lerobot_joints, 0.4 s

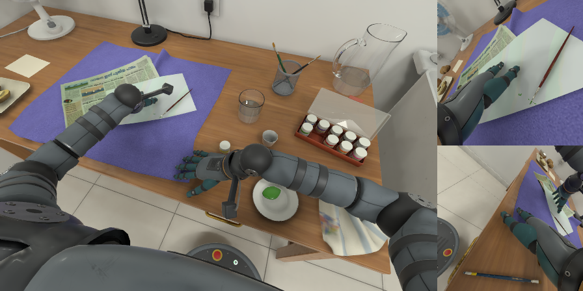R joints 56 17 -87 106 55 -59 0, 301 105 744, 2 -7 -100, 4 100 -7, 49, tips 69 88 87, 35 146 93, 6 157 97, -23 148 93, -49 124 82. L joints 17 52 -21 93 21 -76 63, 461 413 738, -3 2 -100, -71 -71 1, 49, tips 69 -88 87, 34 -146 93, 6 -158 96, -23 -148 93, -49 -124 82. Torso joints 654. Camera 118 24 1280, 50 17 -85, 32 -95 0
{"right_j1.pos": 55.8, "right_j2.pos": 16.5, "right_j3.pos": -86.7, "right_j4.pos": 106.3, "right_j5.pos": 54.7, "right_j6.pos": -59.2, "right_j7.pos": 0.4, "right_grip.pos": 51, "right_thumb_x.pos": 68.5, "right_thumb_y.pos": 87.7, "right_thumb_z.pos": 86.8, "right_index_x.pos": 34.6, "right_index_y.pos": 146.0, "right_index_z.pos": 93.3, "right_middle_x.pos": 5.9, "right_middle_y.pos": 157.1, "right_middle_z.pos": 97.3, "right_ring_x.pos": -22.9, "right_ring_y.pos": 147.8, "right_ring_z.pos": 93.1, "right_little_x.pos": -49.1, "right_little_y.pos": 123.9, "right_little_z.pos": 81.7, "left_j1.pos": 17.3, "left_j2.pos": 52.3, "left_j3.pos": -20.7, "left_j4.pos": 92.8, "left_j5.pos": 21.4, "left_j6.pos": -75.8, "left_j7.pos": 62.8, "left_grip.pos": 51, "left_thumb_x.pos": 68.8, "left_thumb_y.pos": -87.8, "left_thumb_z.pos": 86.8, "left_index_x.pos": 34.5, "left_index_y.pos": -146.3, "left_index_z.pos": 92.9, "left_middle_x.pos": 5.6, "left_middle_y.pos": -157.8, "left_middle_z.pos": 96.3, "left_ring_x.pos": -22.9, "left_ring_y.pos": -147.8, "left_ring_z.pos": 93.4, "left_little_x.pos": -49.1, "left_little_y.pos": -124.2, "left_little_z.pos": 81.6, "t1.pos": 653.9}

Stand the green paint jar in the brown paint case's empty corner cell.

{"right_j1.pos": 55.9, "right_j2.pos": 15.8, "right_j3.pos": -87.1, "right_j4.pos": 105.7, "right_j5.pos": 54.9, "right_j6.pos": -60.0, "right_j7.pos": 0.5, "right_grip.pos": 48, "right_thumb_x.pos": 68.3, "right_thumb_y.pos": 87.8, "right_thumb_z.pos": 86.9, "right_index_x.pos": 34.2, "right_index_y.pos": 145.3, "right_index_z.pos": 94.0, "right_middle_x.pos": 6.3, "right_middle_y.pos": 152.0, "right_middle_z.pos": 103.9, "right_ring_x.pos": -22.9, "right_ring_y.pos": 147.8, "right_ring_z.pos": 93.1, "right_little_x.pos": -48.9, "right_little_y.pos": 123.6, "right_little_z.pos": 81.8, "left_j1.pos": 17.4, "left_j2.pos": 53.0, "left_j3.pos": -20.0, "left_j4.pos": 90.6, "left_j5.pos": 22.9, "left_j6.pos": -74.0, "left_j7.pos": 61.0, "left_grip.pos": 50, "left_thumb_x.pos": 68.2, "left_thumb_y.pos": -87.7, "left_thumb_z.pos": 86.9, "left_index_x.pos": 34.5, "left_index_y.pos": -146.5, "left_index_z.pos": 92.9, "left_middle_x.pos": 5.1, "left_middle_y.pos": -156.4, "left_middle_z.pos": 98.1, "left_ring_x.pos": -22.9, "left_ring_y.pos": -147.6, "left_ring_z.pos": 93.4, "left_little_x.pos": -49.2, "left_little_y.pos": -124.3, "left_little_z.pos": 81.7, "t1.pos": 653.6}
